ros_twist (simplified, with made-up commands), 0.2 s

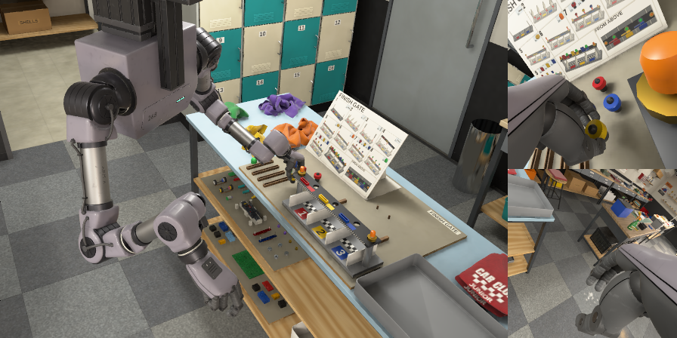R 481 -331 324, 0 0 -100, 100 0 0, 43, tips 15 18 124, 23 76 125, 5 76 125, -11 40 65, -27 38 59. L 254 537 72, 0 0 -100, -26 -97 0, 24, tips 14 -28 124, 22 -66 125, 5 -67 125, -11 -40 60, -27 -38 55. Base. Camera 889 -954 1203, -40 72 -57, 86 51 4

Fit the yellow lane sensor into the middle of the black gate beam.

right_twist: {linear: {x: 0.000, y: 0.000, z: 0.000}, angular: {x: 0.00, y: 0.00, z: 0.00}}
right_gripper: {position: 0.042}
right_thumb: {thumb_x: 0.000, thumb_y: 0.000, thumb_z: 0.000}
right_index: {index_x: 0.000, index_y: 0.000, index_z: 0.000}
right_middle: {middle_x: 0.000, middle_y: 0.000, middle_z: 0.000}
right_ring: {ring_x: 0.000, ring_y: 0.000, ring_z: 0.000}
right_little: {little_x: 0.000, little_y: 0.000, little_z: 0.000}
left_twist: {linear: {x: 0.001, y: 0.002, z: 0.008}, angular: {x: 0.00, y: 0.00, z: 0.00}}
left_gripper: {position: 0.009}
left_thumb: {thumb_x: -0.002, thumb_y: 0.042, thumb_z: 0.020}
left_index: {index_x: 0.002, index_y: -0.022, index_z: 0.010}
left_middle: {middle_x: 0.000, middle_y: -0.019, middle_z: 0.010}
left_ring: {ring_x: 0.000, ring_y: -0.003, ring_z: -0.005}
left_little: {little_x: 0.000, little_y: -0.005, little_z: -0.007}
cmd_vel: {linear: {x: 0.000, y: 0.000}, angular: {z: 0.00}}
